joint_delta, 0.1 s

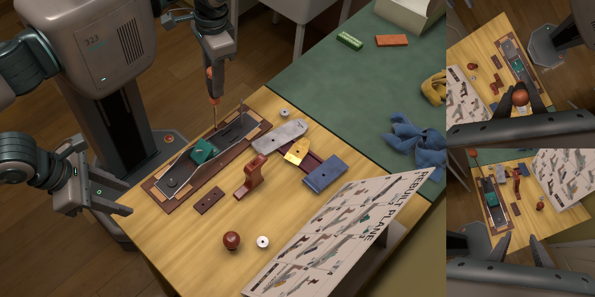R joints 112 72 -94 134 -74 67 2, 469 -247 194, 25 44 -86, 87 -49 0, 51. L joints 125 29 -92 122 -58 85 -20, 424 72 270, 3 -4 -100, -94 35 -4, 35. Torso joints 642. Base. Camera 906 -346 959, -41 37 -83, 70 71 -3

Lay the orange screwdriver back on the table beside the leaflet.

R497490502494508498485500 L510583506479501509512466 B500500500
